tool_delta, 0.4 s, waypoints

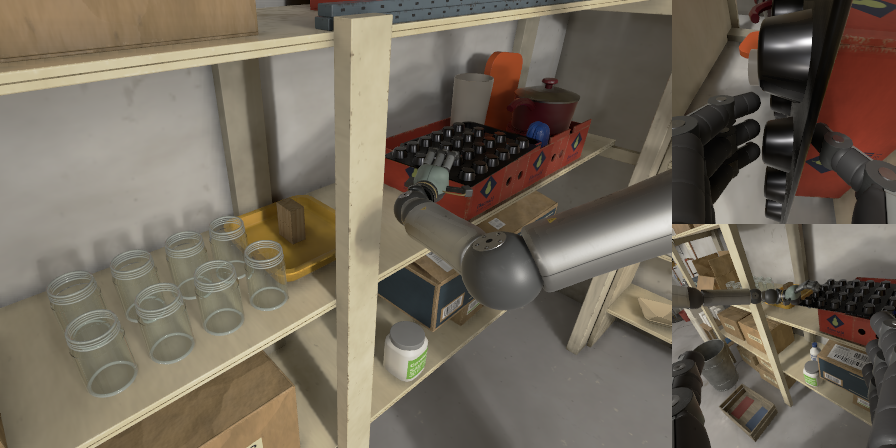R 848 216 819, -98 17 7, 9 13 99, 126, tips 0 -75 145, 23 74 147, 0 74 147, -23 74 147. L 266 435 986, 47 -1 88, 1 100 1, 38, tips 0 28 145, 23 -27 147, 0 -27 147, -23 -26 146. Camera 1568, 0 52 86, 100 1 0

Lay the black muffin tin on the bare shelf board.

R500499500500500500500 L494500515500511500502t500501500i500499500m500499500r500500500
